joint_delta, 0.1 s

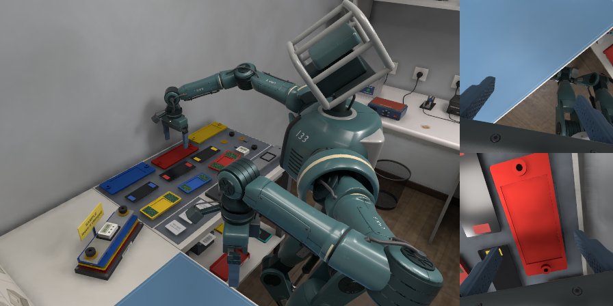R joints 99 43 -121 57 -70 73 -46, 574 -399 75, 0 0 -100, 83 -56 0, 101. L joints 34 105 -12 130 -66 98 -144, 273 370 260, 0 0 -100, 0 -100 0, 110. Torso joints 418. Base. Camera 254 886 849, 6 -84 -54, -100 -8 2

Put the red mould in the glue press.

R497500501499500498495500 L499500501500500500500500
